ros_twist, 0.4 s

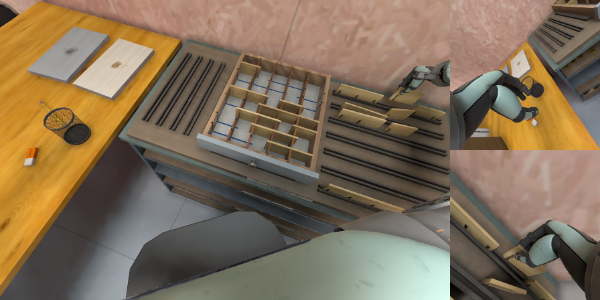R 411 -731 111, 0 0 -100, 83 -56 0, 1, tips 12 31 104, 20 44 106, 4 45 106. L 403 389 229, 0 0 -100, -90 43 0, 25, tips 13 -20 104, 18 -58 105, 3 -58 105. Base. Camera 122 -20 588, 42 -15 -89, -27 -96 3

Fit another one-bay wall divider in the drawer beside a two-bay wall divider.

right_twist: {linear: {x: 0.026, y: 0.112, z: 0.105}, angular: {x: 0.01, y: 0.00, z: 0.70}}
right_gripper: {position: 0.000}
right_thumb: {thumb_x: 0.000, thumb_y: 0.000, thumb_z: 0.000}
right_index: {index_x: 0.000, index_y: 0.000, index_z: 0.000}
right_middle: {middle_x: 0.000, middle_y: 0.000, middle_z: 0.000}
left_twist: {linear: {x: 0.000, y: 0.000, z: 0.000}, angular: {x: 0.00, y: 0.00, z: 0.00}}
left_gripper: {position: 0.026}
left_thumb: {thumb_x: 0.000, thumb_y: 0.000, thumb_z: 0.000}
left_index: {index_x: 0.000, index_y: 0.000, index_z: 0.000}
left_middle: {middle_x: 0.000, middle_y: 0.000, middle_z: 0.000}
cmd_vel: {linear: {x: 0.000, y: 0.000}, angular: {z: 0.000}}
